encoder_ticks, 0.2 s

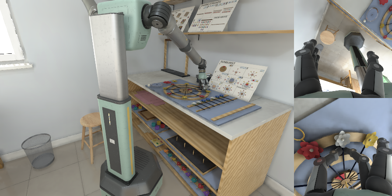R joints 54 10 -5 11 7 -77 128, 631 -397 833, -21 -17 -96, -74 -61 27, 0, tips 0 -10 145, 23 89 139, 0 8 147, -23 89 139. L joints 162 52 -139 121 -84 39 -127, 411 330 1315, 0 0 -100, 0 -100 0, 126, tips 0 76 145, 23 -74 147, 0 -74 147, -23 -74 147. Torso joints 889. Base. Camera -792 -690 1308, 78 50 -38, 53 -85 -2
2668,2159,1996,2177,2125,1176,3502,0,0,-10,145,23,89,139,0,8,147,-23,89,139,3886,2641,469,3428,1096,2491,607,126,0,76,145,23,-74,147,0,-74,147,-23,-74,147,889,0,0,2048

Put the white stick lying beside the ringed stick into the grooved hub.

2607,2158,2003,2310,2193,1104,3439,0,0,-6,143,23,85,142,0,-2,143,-23,82,143,3887,2642,469,3429,1095,2491,607,126,0,76,145,23,-74,147,0,-74,147,-23,-74,147,889,0,0,2048
